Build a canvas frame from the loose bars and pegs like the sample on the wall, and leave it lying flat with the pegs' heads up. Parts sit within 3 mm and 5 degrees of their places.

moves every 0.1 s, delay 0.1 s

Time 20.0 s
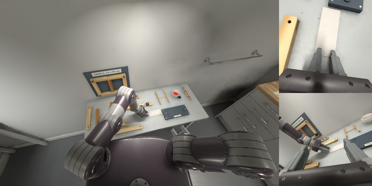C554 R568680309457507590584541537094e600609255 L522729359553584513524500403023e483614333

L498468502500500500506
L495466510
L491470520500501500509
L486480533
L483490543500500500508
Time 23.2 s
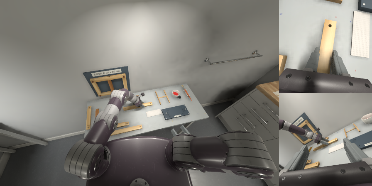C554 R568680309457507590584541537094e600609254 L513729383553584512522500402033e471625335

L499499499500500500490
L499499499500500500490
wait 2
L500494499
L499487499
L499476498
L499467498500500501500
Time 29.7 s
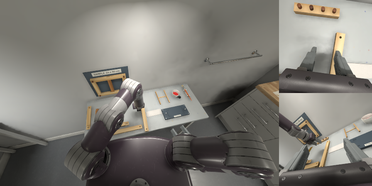C554 R568680309457506590584541537094e599609255 L496713371494591540599500516048e489594329

L455501502489498498497
L456500500491498499500
L456499499493499499500
L451499498495499500500
L445500497
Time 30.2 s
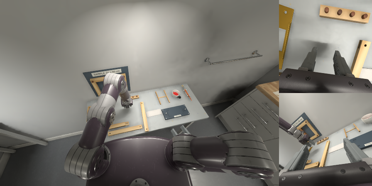C554 R568680309457507590584541537094e600609254 L472713373496597523598499519045e469592336

L442500496
L442499495500499500500
L448499495501499500500
L456499495503499501500
L462499493504500502500
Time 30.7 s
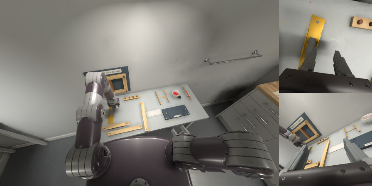C554 R568680309457507590584541537094e600609254 L444713372496598520598499520045e448591337

L464499491506500502500
L464498490508499502500
L466501487508499502500
L464501487509499502500
L457501486511499502500
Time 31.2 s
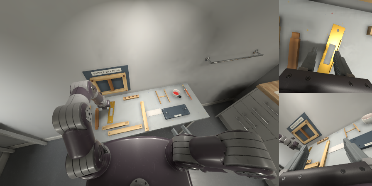C554 R568677309457507590584541537094e600606255 L425710369493595531598500521045e437593322

L455501484512499503500
L461502485511499503500
L468503487509499502500e486510482
L475504491507499502500
L480504495506499502500
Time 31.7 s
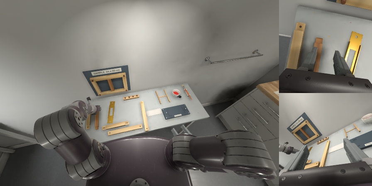C554 R568678309457506590584541537094e600606255 L405711363490587548598499522045e430603301

L489504496503500501500
L496501498
hold
hold
hold
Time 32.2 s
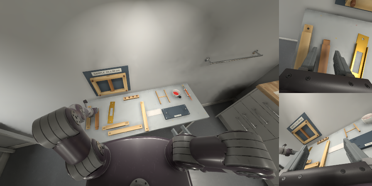C554 R568678309457507590584541537094e600607255 L399712361488584553597500523045e427606299

L500500500
L500502500
L500510500e498506505
L501519500
L501526500
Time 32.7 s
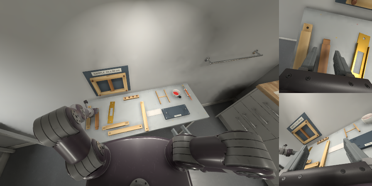C554 R568678309457507590584541537094e600607255 L399715361488584553597500523045e427607299

L501528501
L501522500e496517507
L500512499e496507508
L499504499
hold
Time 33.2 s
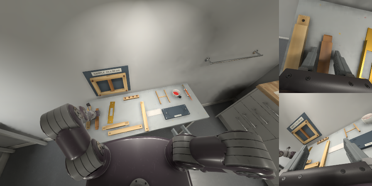C554 R568678309457507590584541537094e600607255 L400726361488584553597500523045e425616302

L500499500
L500499500501500500460
L500500500500500500460
L500500499500500500471
hold
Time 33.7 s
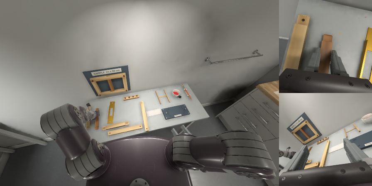C554 R568678309457507590584541537094e600607255 L399726362488584553597500523029e425617302

hold
hold
L500495500
L500489500
L501478500e499478502
L503471499500502500500
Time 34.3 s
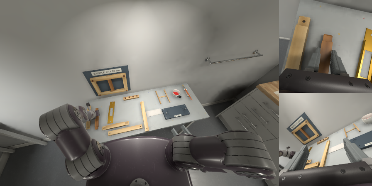C554 R568678309457507590584541537094e600607255 L400723361488584553597500523029e426615302

L510469499500505500500
L518475498500509500500
L527482498500513500500
L533491498500517499500
L537497498500519499500
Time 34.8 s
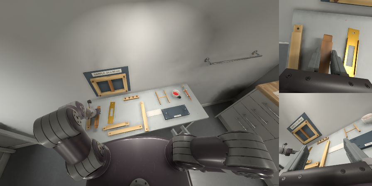C554 R568680309457506590584541537094e600609255 L408713361495584554600501508029e427603302

L539499498500520499500
L540500497500520500500
L540500497500520500500
L540500496500520499500
L540500496500520499500
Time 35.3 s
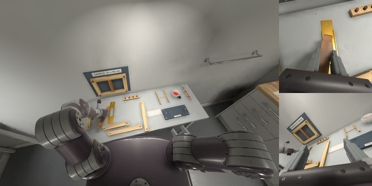C554 R568680309457507590584541537094e600609255 L429712360513584553596501474029e432601303

L539500497500520499500
L539499497500521499500
L539499496500521499500
L539500495500520500500
L538500495500520500500
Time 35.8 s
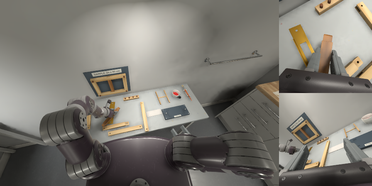C554 R568680309457507590584541537094e600609255 L449712358531584545581501442029e437599307

L538500495500520499500
L538499496500520499500
L538499495500520499500
L538499495500520500500
L538500495500520500500
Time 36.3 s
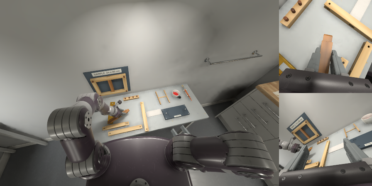C554 R568680309457507590584541537094e600609255 L469712356545584531556501417029e445599312

L537499495500519499500
L536499495500519499500
L534502496500518500500
L530506496500517500500e519506520
L523514497500513499500e515512519
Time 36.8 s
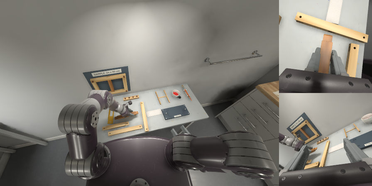C554 R568680309457507590584541537094e600609255 L488714353552584514525500403029e455601317

L516521497500509499500
L507527498
L501527499500502500500
L499522500
L498515500
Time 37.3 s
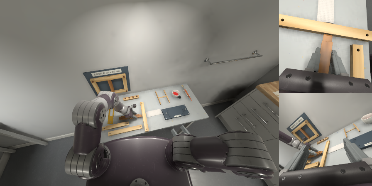C554 R568680309457507590584541537094e600609255 L494726352554584506513499401029e460611323

L498509499
L499505499
hold
hold
hold
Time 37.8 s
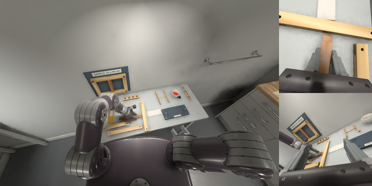C554 R568680309457506590584541537094e600609255 L494728353554584507513500401029e460615324

L500504500500498500500
L502503501
L506503501500498501500
L508502502500498501500
L508502501
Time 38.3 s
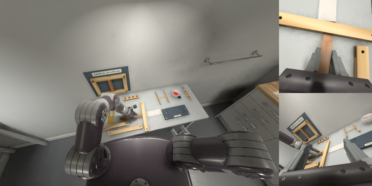C554 R568680309457507590584541537094e600609255 L496728353554584509515500401029e461615324

L506502500
L503502500
hold
hold
hold
L504502500
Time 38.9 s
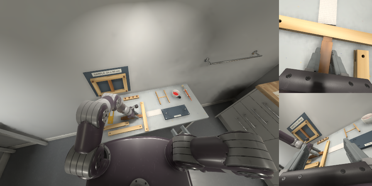C554 R568680309457507590584541537094e600609255 L498728354554584509516501401029e463615323

L509502501
L509501501
L507501500500500500515
hold
hold
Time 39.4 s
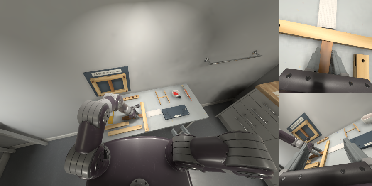C554 R568680309457507590584541537094e600609255 L502728354553584509516500401030e465616323

L499499500
hold
hold
hold
L499495499
L499490499
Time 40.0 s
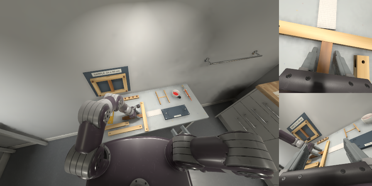C554 R568680309457507590584541537094e600609255 L502729354553584509516500401044e465616323

L498480499
L497473497
L491470494
L482473490
L471480485499499499500
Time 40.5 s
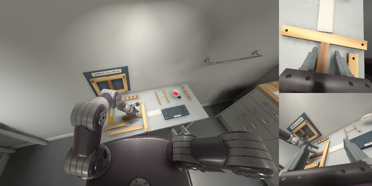C554 R568680309457507590584541537094e600609255 L500717353553584509516501401044e464605322

L463488480499498499503
L457495477499498500500
L454498476500498500500
L454500475500498500500
L455501475499498500500
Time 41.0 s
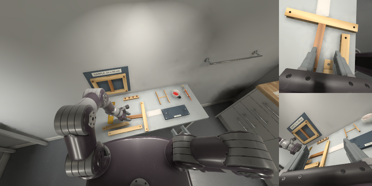C554 R568680309457507590584541537094e600609255 L479712343554584511519501402047e451598317

L461503478
L468505482500499501500
L478505488500499501500
L487505493
L494503497
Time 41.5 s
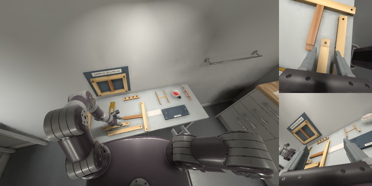C554 R568680309457507590584541537094e600609255 L463714334553584512522501402047e437598313

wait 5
L499500500
hold
L499500500
hold
hold
L499505500
L499512500
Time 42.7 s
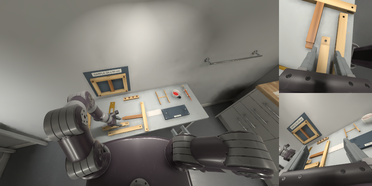C554 R568680309457507590584541537094e600609255 L462715334553584512522500402047e436598313

L499520500500499499500
L499525501
L499525500500499500500
L499520500
L499513499
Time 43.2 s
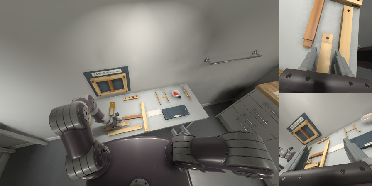C554 R568680309457507590584541537094e600609255 L462725334553584512522500403047e435609314

L500507499
L500503500
hold
hold
L499499499500500500460
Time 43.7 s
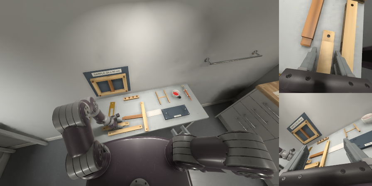C554 R568680309457507590584541537094e600609255 L462729334553584512523500403047e435613314

L499499499500500500460
L499500499500500500460
hold
L500500500500500500466
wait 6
L499495499
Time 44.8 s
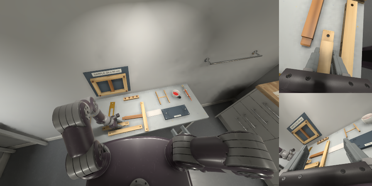C554 R568680309457507590584541537094e600609255 L462729334553584512522500403033e435613314

L500488500
L500477501
L502469504
L506468511
L510472521
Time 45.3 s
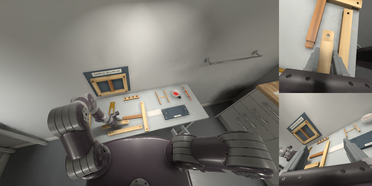C554 R568680309457507590584541537094e600609255 L462719335553584513523500403033e436604314

L515482535500502499500
L520491545
L523497550500502500500
L523498552500502500500
L523499553501502500500
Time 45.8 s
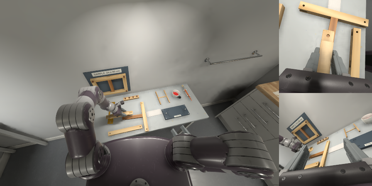C554 R568680309457507590584541537094e600609255 L472713356553584510520499402033e444600322

L523500552501502500500
L522502549501502500500
L519506545
L515514535501501499500
L510523524
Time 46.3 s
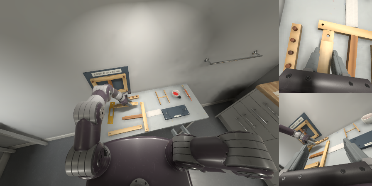C554 R568680309457507590584541537094e600609254 L484715381553584508516499401033e452610332

L504529512
L501530504502500500500
L499524500
L499517499
L499510499
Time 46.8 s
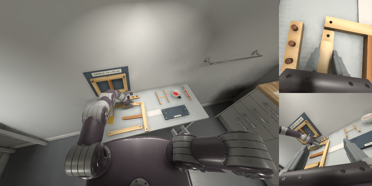C554 R568680308457507590584541537094e600609254 L486728385554584508515500401033e454628333

L499506499
hold
L499505499
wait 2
L501504499
L503503499
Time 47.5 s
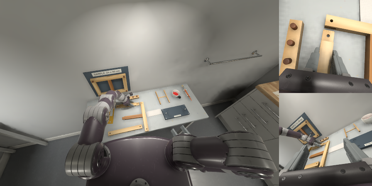C554 R568680309457506590584541537094e600609255 L486729386554584508515500401033e454631333

L507503500
L509502500
L509502499
L507502499
L504502499500501500500
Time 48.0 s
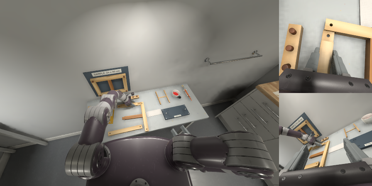C554 R568680309457507590584541537094e600609255 L490729386554584508515500401033e456631333

hold
hold
L504502498
L509502499
L514502499
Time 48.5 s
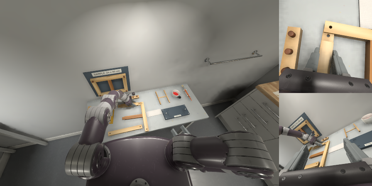C554 R568680309457507590584541537094e600609255 L492729386554584508514500401033e457632333

L515502499
L511501499
L506501499500500500515
hold
L501501498
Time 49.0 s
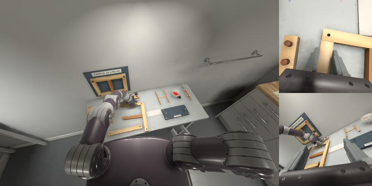C554 R568680309457507590584541537094e600609255 L497729386554584508514500401047e460632333

hold
hold
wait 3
L498499499
hold
hold
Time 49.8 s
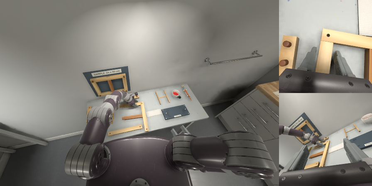C554 R568680309457507590584541537094e600609254 L497730386554584508514500401048e461633332

hold
R493501501499498500500 L499494498
R485503503498496500496 L499487498
R473505505495492500500 L498476499
R463508507493489500495 L496468498500499500500
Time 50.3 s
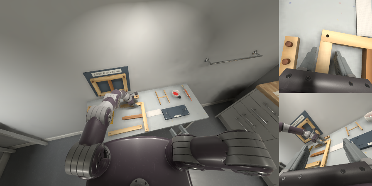C554 R564681310454508588582541539090e600609256 L497726386554584508514500401048e460630333

R455510509492486500500 L488466497499495500500
R451511510491485498497 L478471495499491500500
R449511510491484497500 L466481493500487500500
R449511509491484496496 L457491491500484500500
R449511508491484494500 L452497490499481500500
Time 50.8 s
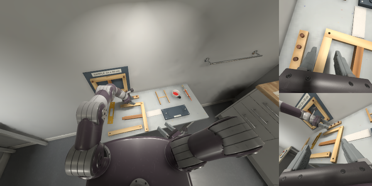C554 R541687316433522571571547553079e596608276 L486713384552584517529501404048e456611333

R451511507492484493497 L450499490499480500500
R452510505493484493500 L449499489500480500500
R454510502494485492497 L450499489500480500500
R456510499495485491500e444492541 L450500489500480500500
R457510497496485491497e444493537 L450500489500480500500e477499482
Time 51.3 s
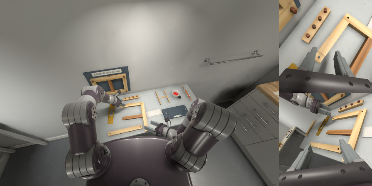C554 R516693319420539545560547565073e573604304 L461713380544584533561500421048e443604326

R458511497497485491500 L450500490499480501500
R458511497498484490497 L450500490499480501500
R459509497499484490500 L450499489500480501500
R459508498500484490497 L450499489500480500500
R459509497501484490500 L450499490500479500500
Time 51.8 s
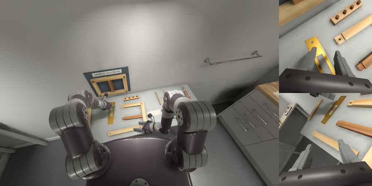C554 R495700318419555519547541578064e544601315 L435714375529584546585500447048e432604318

R461509497502485490497 L450500490500480501500
R465508497503485490500 L450500490500480501500
R468508497503484490497 L450499489500480501500
R471508496504484491500 L450498489500480501500
R474508496505485491500 L450498489500480501500
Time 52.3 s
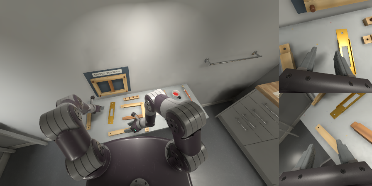C554 R476705317428569500529530591058e522597313 L408714370511584554598499481048e421604311

R476507496506485492500 L450499489500479501500
R476507496507485492495 L451499489500480501500
R476508496508485493500 L456501490500482500500
R476507496508484494497 L464503492500485500500
R476507496509484494500 L476504495500489501500
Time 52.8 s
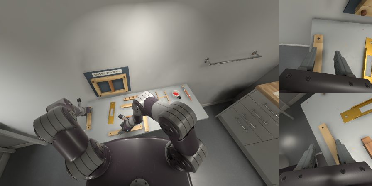C554 R463710315440580491506516599050e510597309 L384714364493584554599499515048e413606306

R477508497509484495500 L486503497500494501500
R480508497508486496500 L495502498
R483509497507488498500 L499499499500499501500
R488508497505492499500
R494506498504496499497
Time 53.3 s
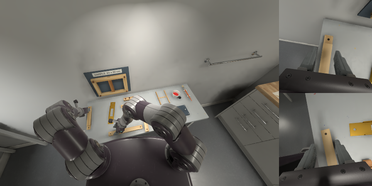C554 R452715314449585488481502598050e500600306 L378716363488584553597500523048e411608305

R499502499502498500500
hold
hold
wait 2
R501500499
hold
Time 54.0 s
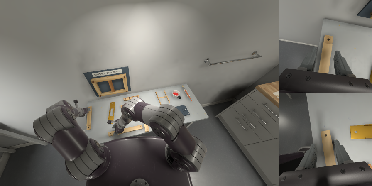C554 R451716314450586489478500598047e499602305 L378716363487584553597500523048e411608305

L503498499
hold
hold
hold
R503504500
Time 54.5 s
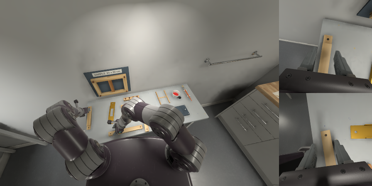C554 R451716314450586489478500598047e499602305 L378716363487584553597500523048e411608305

R505510501
R508518502
R509523503
R507523502
R504519501
